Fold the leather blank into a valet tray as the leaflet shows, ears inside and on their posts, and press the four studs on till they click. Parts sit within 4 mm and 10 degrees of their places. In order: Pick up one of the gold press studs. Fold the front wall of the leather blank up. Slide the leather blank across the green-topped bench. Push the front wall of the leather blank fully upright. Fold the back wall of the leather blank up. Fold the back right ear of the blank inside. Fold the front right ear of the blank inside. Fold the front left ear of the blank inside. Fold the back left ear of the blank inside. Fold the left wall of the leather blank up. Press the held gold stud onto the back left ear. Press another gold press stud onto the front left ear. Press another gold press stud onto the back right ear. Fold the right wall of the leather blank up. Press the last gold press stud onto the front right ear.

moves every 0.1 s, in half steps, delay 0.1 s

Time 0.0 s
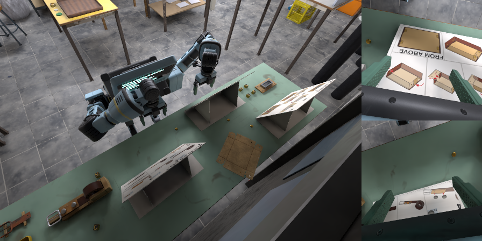C556 R474692379500600501584499555110e410672353 L540695436501600500584499554110e546662510

hold
R500498500 L500498500
R499490502e499492502 L499492502e495488503
R499482502e499482504 L499482502e492476504
R499474502e496474505 L497474501e492468504
R499468502e496468505 L498468499e492462504
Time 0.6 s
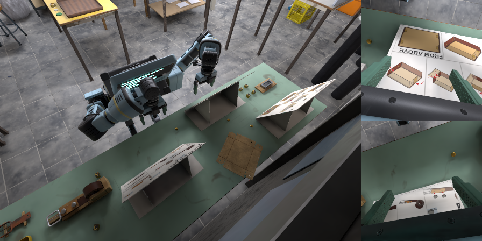C556 R474689379500600501584499555110e410670353 L540692437501600500584499554110e545660510

R500462500e496462507 L500462500e490454505
R500454500498500499500e497458510 L500454500e488450505
R500448500e498454512 L500448500498500499500e487450502
R500452500e496456511 L500452500e489452503
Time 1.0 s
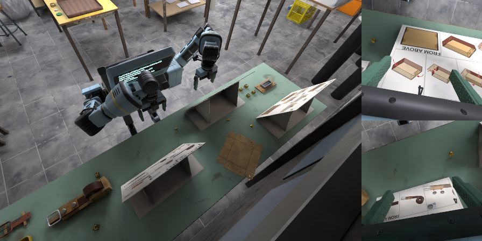C556 R474681379500600500584500555110e409662355 L540684437501600500584499554110e543650511

R500460500e496460507 L500460500e493456502
R500460500e496460507 L500460500e493456502
R500460500e496460507 L500460500e493456502
R500460500e496460507 L500460500e494456500
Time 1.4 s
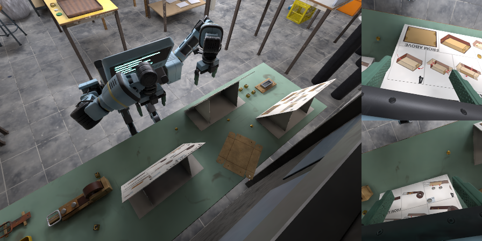C556 R474671380501600500584500555110e409652358 L540674437501600499584500554110e541640511

R500460500e496458507 L502460501e494456500
R500458500e495458509 L502458501e494456500
R500458500e498460508 L500460500e494458500
R500460500e498460508 L500462500e494458500
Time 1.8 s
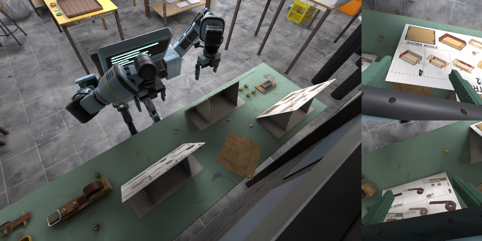C556 R473662380501600500584500555110e408643360 L540665437501600499584500554110e539630512

R500458500e498460508 L500458500e494458500
R500458500e498460508 L500458500e494458500
R500460500e496460505 L498460499e496458501
R500458500e496458505 L500458500e496456501
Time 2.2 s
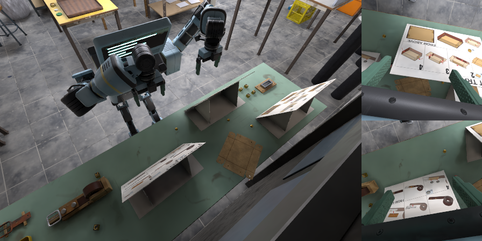C556 R473652380501600500584500555110e407634361 L540656437501600499584500554110e538621512

R500454500e498456508 L500454500e494454500
R500454500e497456510 L500454500e492454499
R500458500e498458508 L500458500e493456502
R499456502e498458508 L500456500e493456502
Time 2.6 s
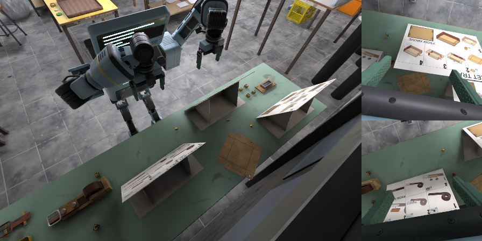C556 R473643380501600500584500555110e407624363 L540646437501600499584500554110e537611512

R499458502e496460507 L500458500e495456503
R500460500e496460505 L499460502e494456504
R500458500e496460507 L499460502499500497500e492454504
R500454500499500497500e497456510 L500456500e491452503
